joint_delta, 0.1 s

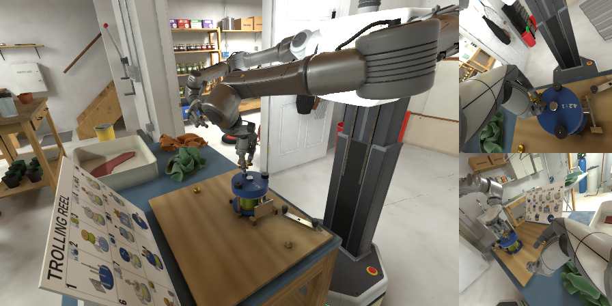R joints 32 77 -41 99 141 -52 -11, 537 -301 213, -41 71 -57, 87 50 0, 21, tips 14 25 134, 17 77 135, 7 47 80, -11 44 71. L joints 79 36 -80 94 121 -73 -86, 539 18 167, 3 -2 -100, 87 50 2, 8, tips 16 -33 134, 16 -68 135, 7 -49 68, -11 -47 60. Torso joints 803. Base. Camera 852 558 498, -39 -82 -43, -89 44 -4

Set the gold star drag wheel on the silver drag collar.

R500500500500500500500499t500500500i499500500m500500500r500500500 L500498493497500506495492t498490497i501508497m500500501r500500500 B500500500
